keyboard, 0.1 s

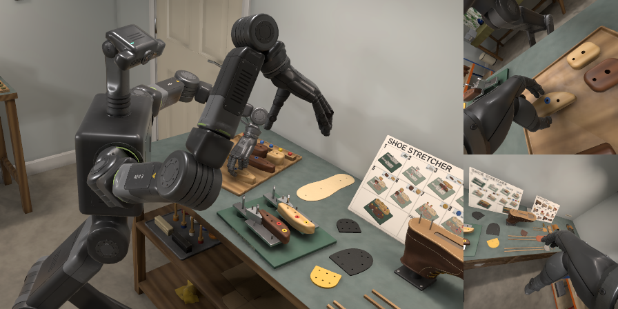R 160 444 971, 0 100 0, 100 0 5, 96, tips 15 -12 123, 21 106 124, 4 106 125, -13 107 122, -28 104 102. L 83 982 1716, 8 99 10, 65 -13 75, 52, tips 15 -13 124, 24 -80 125, 7 -80 125, -10 -40 66, -21 -40 59. Base. Camera 1022, 3 47 88, 100 -6 0

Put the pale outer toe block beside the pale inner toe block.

L> f1
